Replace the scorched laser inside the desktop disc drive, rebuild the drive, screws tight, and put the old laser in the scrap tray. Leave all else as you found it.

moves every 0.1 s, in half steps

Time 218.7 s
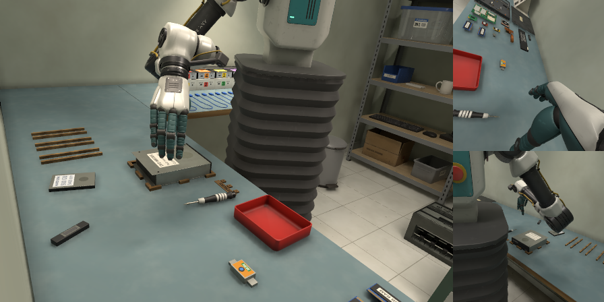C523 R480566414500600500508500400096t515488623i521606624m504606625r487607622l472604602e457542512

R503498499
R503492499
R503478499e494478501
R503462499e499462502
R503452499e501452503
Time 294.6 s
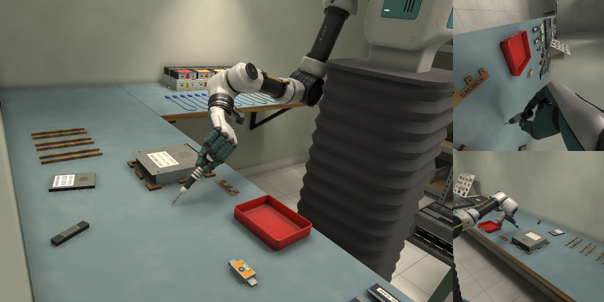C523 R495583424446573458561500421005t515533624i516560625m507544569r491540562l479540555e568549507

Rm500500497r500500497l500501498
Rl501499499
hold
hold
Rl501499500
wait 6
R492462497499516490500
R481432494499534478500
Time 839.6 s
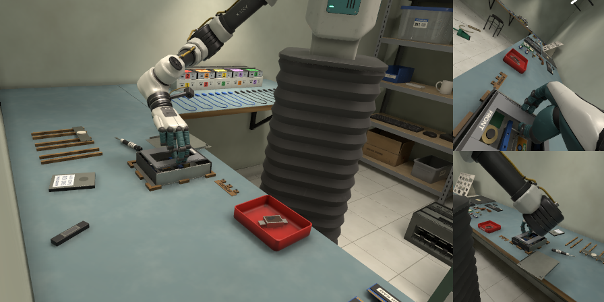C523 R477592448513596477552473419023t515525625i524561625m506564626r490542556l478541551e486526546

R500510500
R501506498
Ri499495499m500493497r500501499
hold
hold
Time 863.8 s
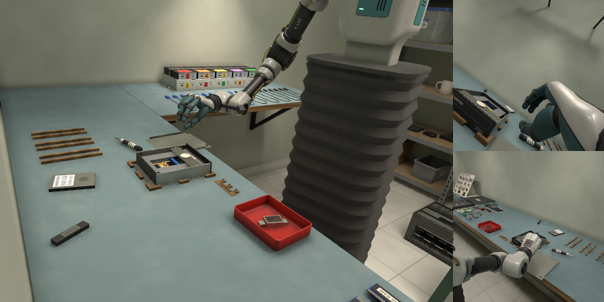C523 R477582498451558435465418454022t515529624i524565626m506565625r490540566l479539560e562533580

B505534429
B505531433
B504527440
B503523450
B502518461
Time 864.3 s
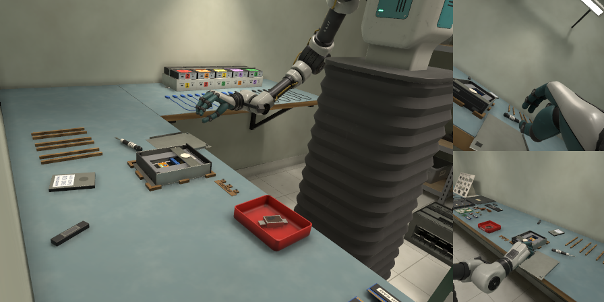C523 R489582517437558448455418464022t515529624i524565626m506565625r490540566l479539560e591533576

B501513471
B501508484
hold
hold
hold
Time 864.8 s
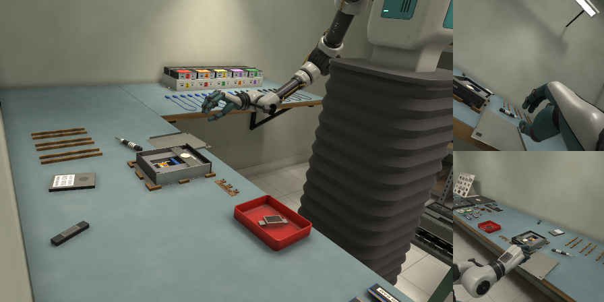C523 R493582521434558452453418466022t515529624i524565626m506565625r490540566l479539560e598533575

hold
hold
R498530502500498500500
R492566508500496500500
R490586509500494500500
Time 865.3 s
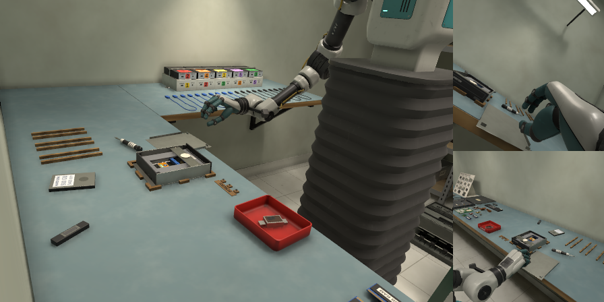C523 R492589522434558451454418466022t515529624i524565626m506565625r490540566l479539560e597537569

R490582505
R479566489500496500500
R469546476
R469522474
R481506483
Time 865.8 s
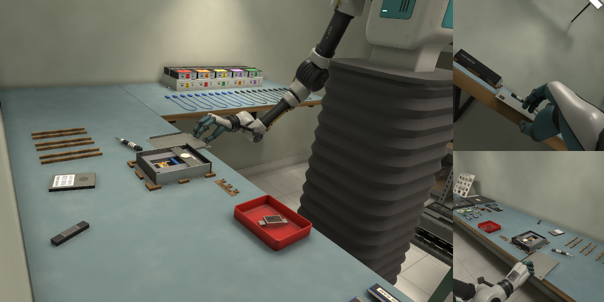C523 R486604519436557449455418465022t515529624i524565626m506565625r490540566l479539560e584545551

R492498492
hold
hold
hold
R500496498
Rt500505500i500494500m500495500
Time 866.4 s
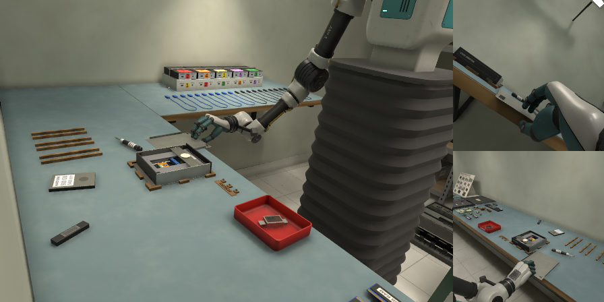C523 R485605518436557449455418464022t515529624i524565626m506565625r490540566l479539560e583545551

hold
Rt500505500i500494500m500495500
Rt500504500i500494500m500495500
Rt500504500i500494500m500495500
Rt500504500i500494500m500495500
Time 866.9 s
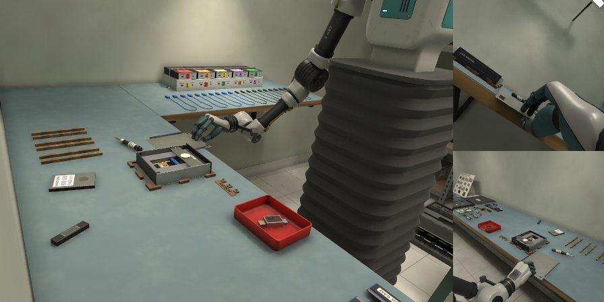C523 R485604518436557449455418465006t515536624i524556626m507557625r490540566l479539560e583545551

Rt500505500i500499499m500495500
Rt501503499i499496498m500498499
Rt501512496i498492497m499494497r500500498l500500498
Rt502520492i497489496m499490494r500500497l501500497
Rt502522491i497488496m499488494
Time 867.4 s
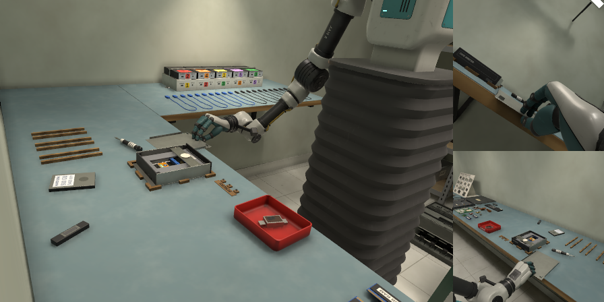C523 R485604518436557449455418465002t515538624i524554625m506556626r490540564l479539557e583545551

Rr500500497l501501497
Rr500500497
Rm499489494r500500497l500500498
Rr500500497l500500498
R500496498
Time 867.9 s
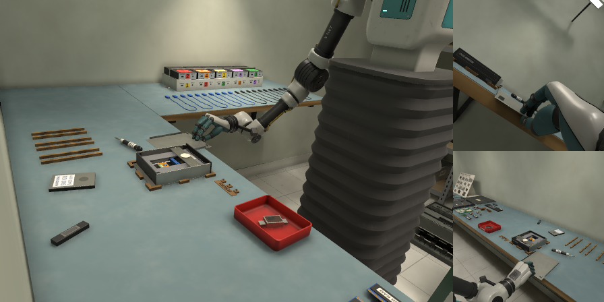C523 R485604518435557449456418465001t515538624i524553626m507555625r490540559l479540554e583545550

R500492498r500501497l500501498
R500482498
R500472498
R498462496r499501499l500501499
R494452494
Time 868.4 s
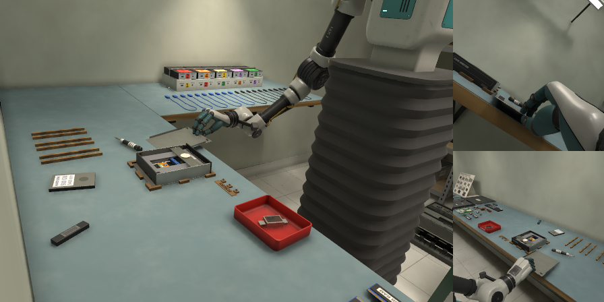C523 R485598518436557449455418465000t515540624i523552626m507553624r490542557l478541552e587544555

R489444489
R485438485r500501499
R479434481508502496500
R473430477520502491500
R473436473525502489500
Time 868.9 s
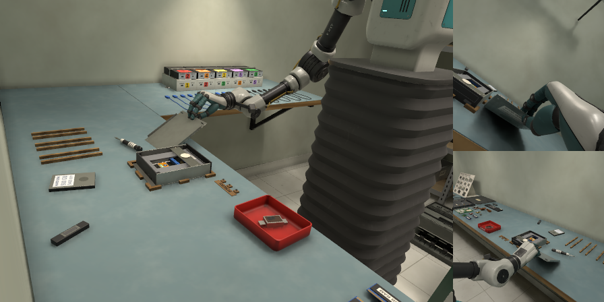C523 R479582514438564455451423458000t515541623i523553626m507552624r490542556l478542551e589538566

R477450475525500487500
R481462477523498487500
R479466475523500487500
R468460472525506483500t503517492i498489495m499493496l500500499
R460454466525512479500
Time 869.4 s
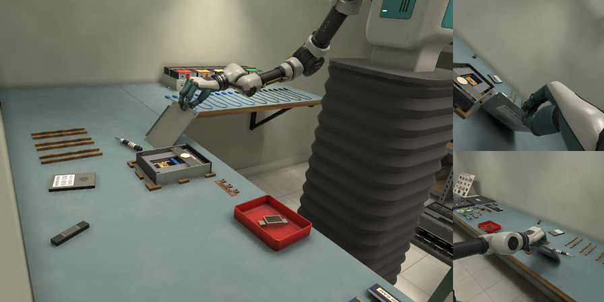C523 R472573509447580472440442445000t515541623i524552625m507552624r490542556l478542551e583534571

R454454462523514475500
R452462461518512471500
R450468459518508467500
R448474459518502461500i496491496r500501500
R448480461518496453500
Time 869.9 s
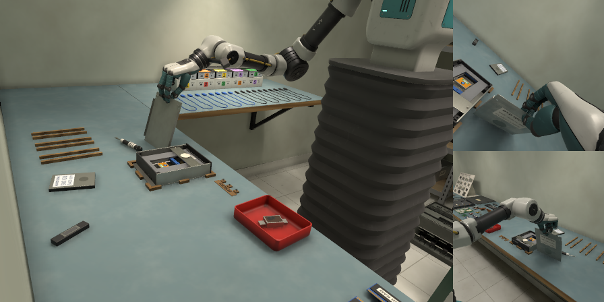C523 R460565499473596490424472442000t515541623i524552625m507553624r490543556l478542551e565537555

R454480464515494449500
R466464472512496461500
R477444479511500477500
R485432491509506489500
R492428496506508496500
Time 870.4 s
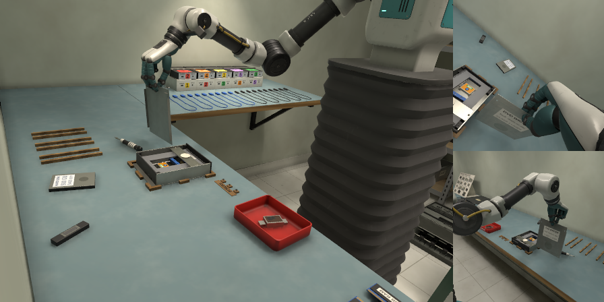C523 R453554494498600499420498440000t515542623i523552625m507553624r490543556l478542551e544531536

R494430500504508498500
R494438500502508498500
R496460500502506498500
hold
R504496498
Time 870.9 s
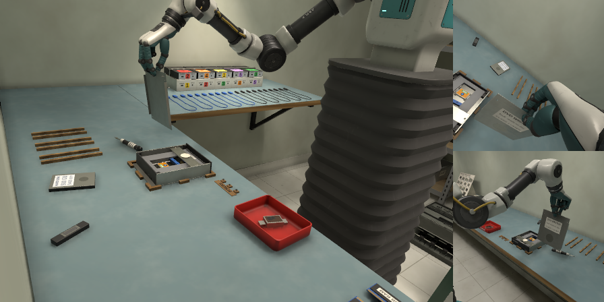C523 R451545494500600501417501444000t515542623i523552625m507553624r490543556l478542551e540528533

hold
hold
hold
R504494500
R506494500
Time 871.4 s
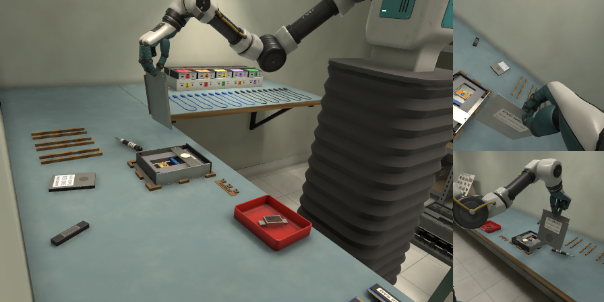C523 R452544494500600501417500444000t515542623i523552625m507553624r490543556l478542551e540528533

hold
hold
hold
B500499503
B499495509
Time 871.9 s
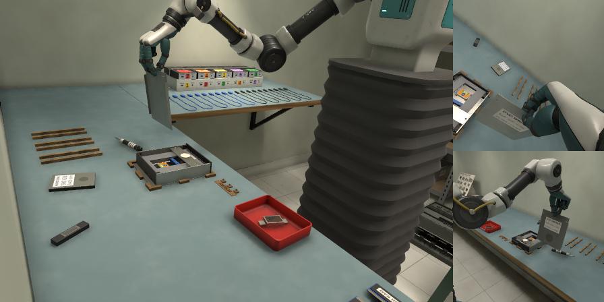C523 R452544493500600501418500443000t515542623i523552625m507553624r490543556l478542551e540528533

R502496500 B499491518
B499487528
B499482537
B498478546
B498474553
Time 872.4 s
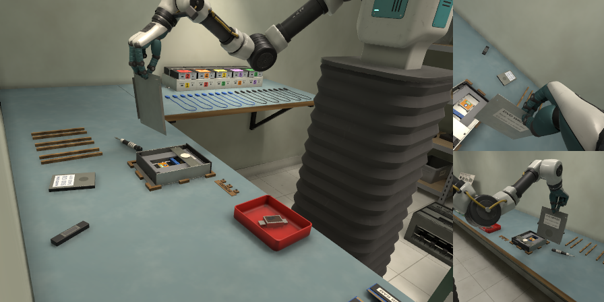C523 R448544478500600501426500433000t515542623i523552625m507553624r490543556l478542551e531528530

B498471560
B498469566
B497466571
B497464575
B498462579
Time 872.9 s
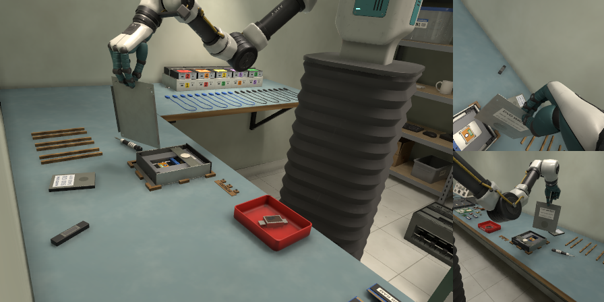C523 R446544448500600501446500416000t515542623i523552625m507553624r490543556l478542551e513528520

Rt502516493 B499461580
B498461580
B498462581
B498462580
B498463577
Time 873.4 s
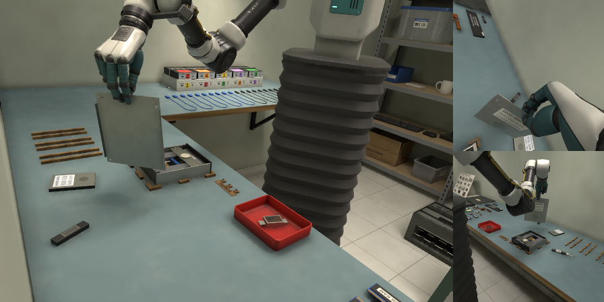C523 R454544414500600501474500403000t514542623i523552625m507553624r490543556l478542551e496528502

B498465573
B498467569
B498470562
B498473557
B498477549
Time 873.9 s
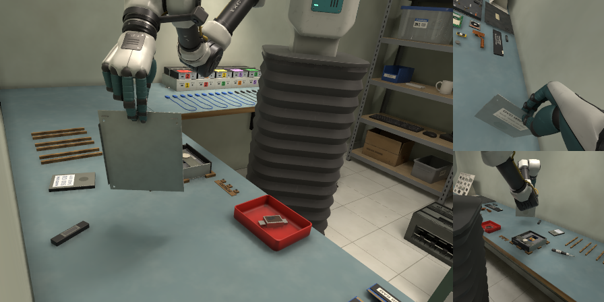C523 R467544389500600501498501400000t514542623i523552625m507553624r490543556l478542551e487528484

B498480541
B498484533
R502494503499500498500 B499489524
B499493514
hold
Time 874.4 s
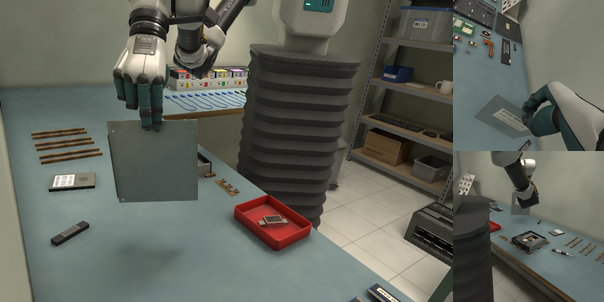C523 R474544380500600500507500400000t514542623i523552625m507553624r490543556l478542551e484528476

hold
R503494508502500499500 B500500500
R495494529507506493500
R486496555514510489500
R482498571518512488500
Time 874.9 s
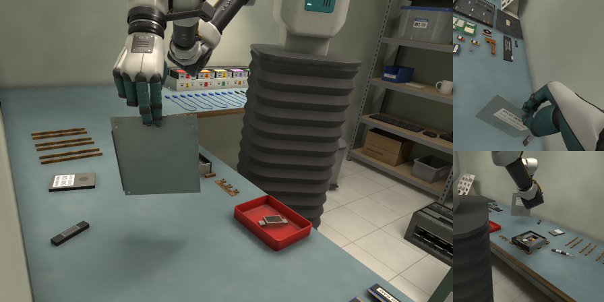C523 R472544388506600507503507400000t514542623i523552625m507553624r490543556l478542551e479527480

R484496575521512489500
R489496574523510488500
R489496574525510491500
R489496574526512493500
R486496574529514493500
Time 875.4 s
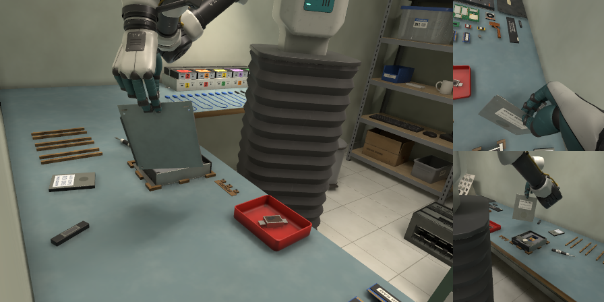C523 R469544408516595527493528404000t514541623i523552625m507553624r490543556l478542551e464521493

R484496575532516494500
R484500575534518494500
R486510574538522492500
R484524570542528487500
R483536569546534482500
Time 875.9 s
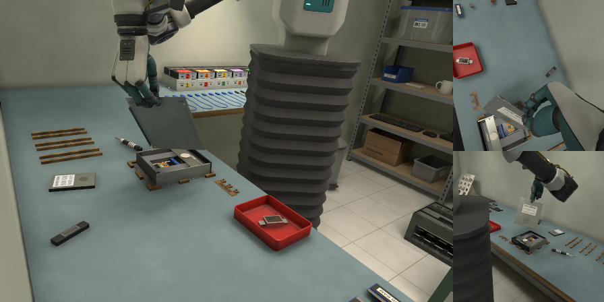C523 R465548428532579551479559422000t514541623i523552625m507552624r490543556l478542551e453511502

R481546567549540480500
R481550567551544479500
R480552568551548476500
R479552566551552476500
R483548561551552476500
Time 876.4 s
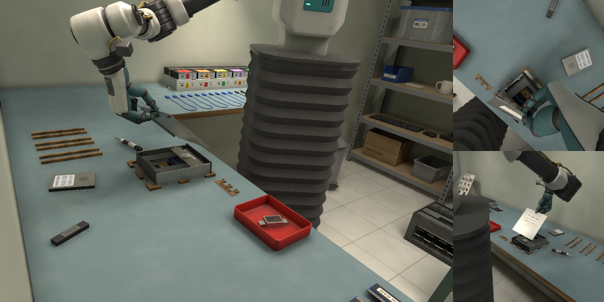C523 R460561446571541557471591470000t514540623i523552625m507552623r490543556l478542551e451510505

R492528539532534484500
R498508516511512495500
hold
hold
hold
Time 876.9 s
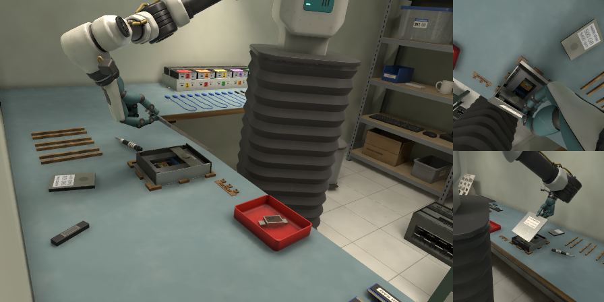C523 R460563449578533553473594481000t514540623i523552625m507553624r490543556l478542551e452511506

hold
R502496499
hold
hold
hold
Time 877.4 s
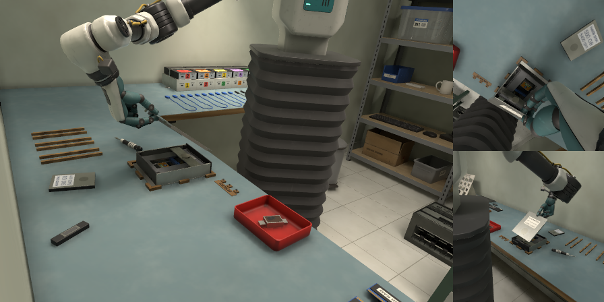C523 R460563449578533553473594481000t514540623i523552625m507553623r490543556l478542551e452511506

R503496501i499491496m498493497l501499502
hold
Rl501499502
Rl501499502
Rl501498501
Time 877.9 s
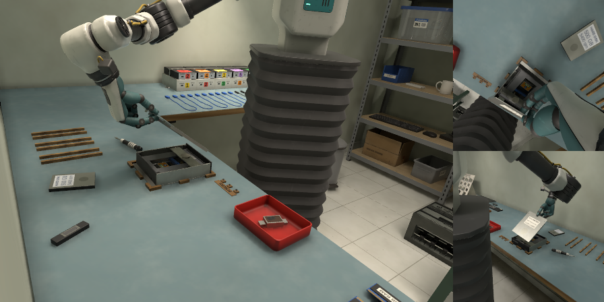C523 R460563449578533553473594481000t514540623i525551625m505553624r490543556l479540553e452511506

Rl501498501
hold
hold
hold
R510502505505498508500
R517510511508494519500
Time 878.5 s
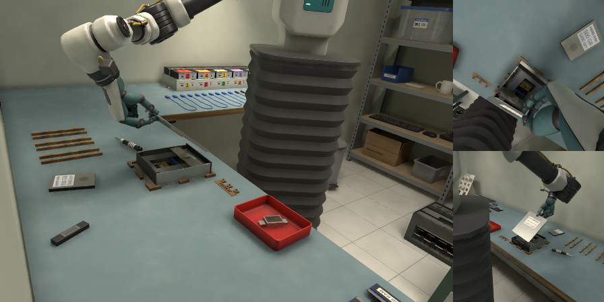C523 R460564449577534554471594482000t514540623i525551625m505553624r490543556l479538553e452512506

R515514509502496518500
R508512505497498514500
hold
R503500501498500501500
hold
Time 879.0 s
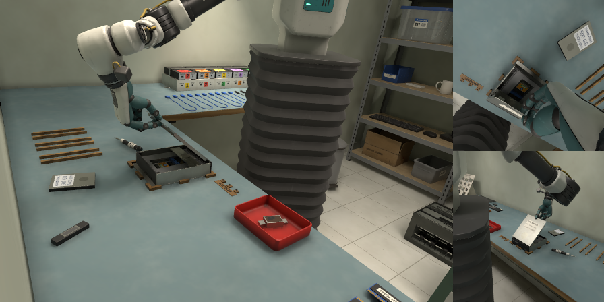C523 R462567450572542556462590481000t514540623i525551625m505553624r490543556l479538553e453514508

hold
R500498500501500502500
R499502498502498503500
hold
R502504499
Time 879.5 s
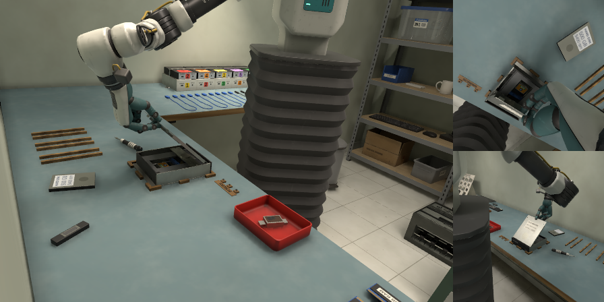C523 R461568450571542556461590482000t514540623i525551625m505553624r490543556l479538553e454515507

R495510496
R490518492498500501500
R486524490
R483528489
R486530490
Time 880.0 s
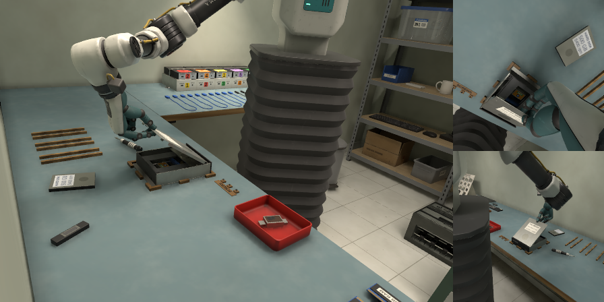C523 R458574448571543556460590481000t514541623i525551625m505552624r490543556l479538553e459520502

R490526492499500503500
R495516496
hold
hold
hold
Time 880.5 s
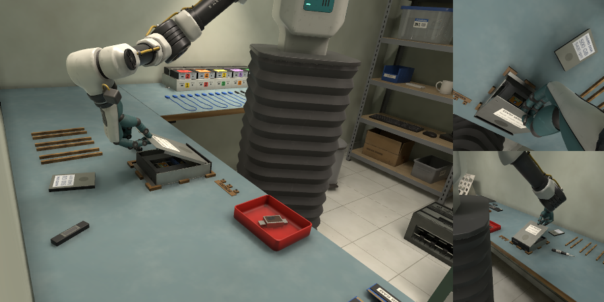C523 R456578446570544556459589481000t514541623i525551625m505553624r490543556l479538553e462523499

R496510498
R492524495
R494532494
R495528496
R499516498
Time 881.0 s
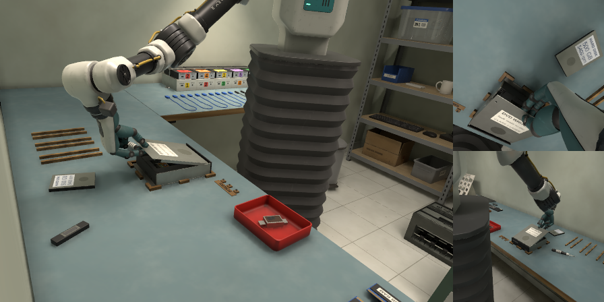C523 R454585445570544556460589481000t514541622i525551625m505553624r490543556l479538553e467525494

hold
hold
hold
hold
R499508498
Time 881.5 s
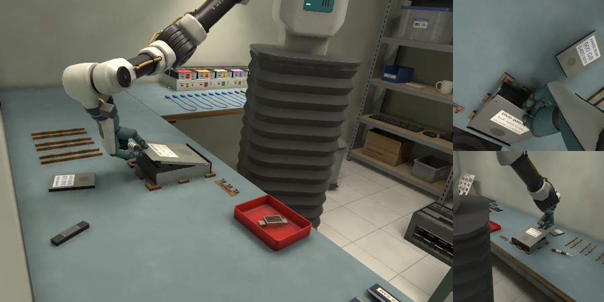C523 R454586445570544556459589481000t514541622i525551625m505553624r490543556l479538553e467525494

R495520496
R497524495499500498500
R499522498
R500520500500500500500
R501520502
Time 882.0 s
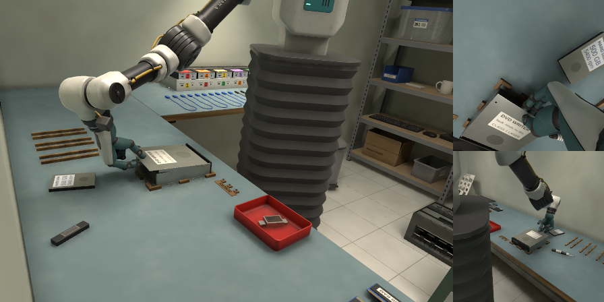C523 R453593444571543556460590481000t514542622i525551625m505553624r490543556l479538553e471525487

R503514501500498500500
R504510502
R504504502500500500500
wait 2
Rt502512495i498494497m500494497l500500501
Rt501504499i499498499m500498499
Rt500499500i500501500m500501500l501500500
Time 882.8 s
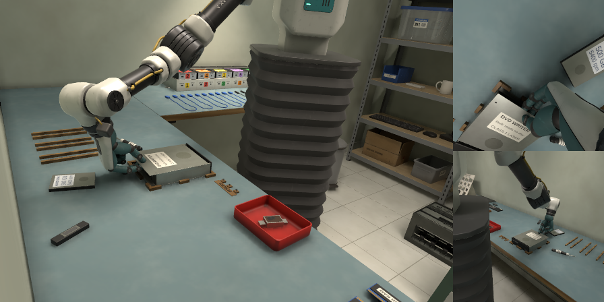C523 R453595444570543557461590481000t514541623i525552625m505554625r490543556l479538554e473525483

Rt500497500i500503500m500503500l500500499
Rt500495500i500505500m500505500
Rt501489501i500512500m500509500r500498503l500500503
Rt501489501i500510500r500499503
Rt501494501i499506500m501505500r500498506
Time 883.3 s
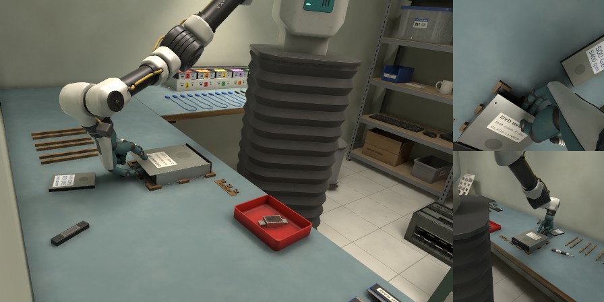C523 R453595444570543557461590481020t515529623i525564625m505564625r490542559l479538556e473525484

Rr500499503l500501503
Rl500501503
Ri500500501r500500502
hold
Rr500500502
Rr500500502
hold
Rr500500502
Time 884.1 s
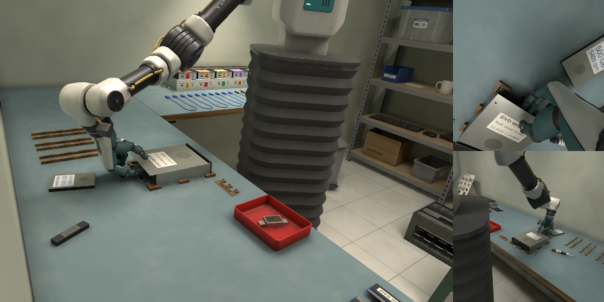C523 R453595444570543557461590481021t515529624i524564626m506565625r490541565l478539559e473525484

Rr500499501
R502494503
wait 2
R504496502
R501496502494502499500
R493496500484508498500
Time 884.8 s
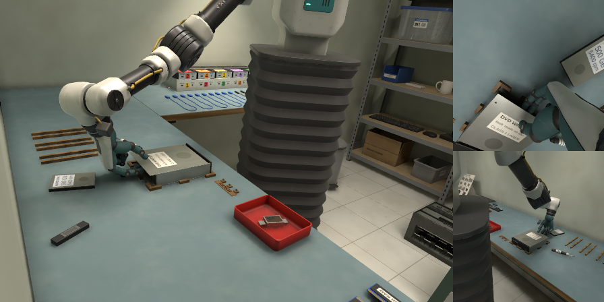C523 R453595444571543556461590480021t515529624i524564626m506565625r490540566l478539559e472525485

R487494499481508500500
R486490497486506504500
R492484495492502505500
R499476498
R506476501
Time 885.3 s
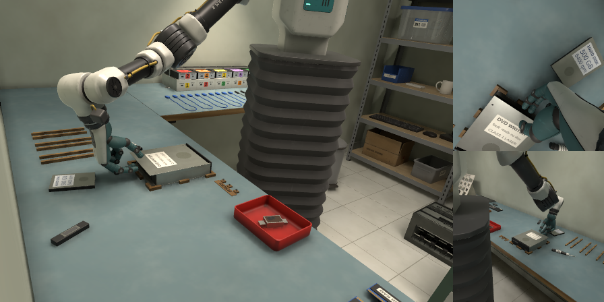C523 R450593442572550548458586472021t515529624i524564626m506565625r490540566l478539559e467525493

R508480505
R510486505
R513492508
R514494510
R514496510
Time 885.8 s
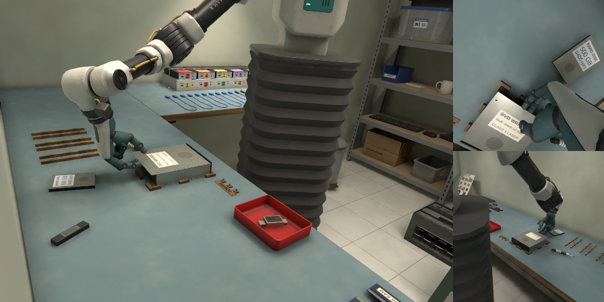C523 R452591444572550548458586472021t515529624i524564626m506565625r490540566l478539559e465525498

R509496506
R508498505m500499501
Rm500498501
hold
hold
R495478496498500504500
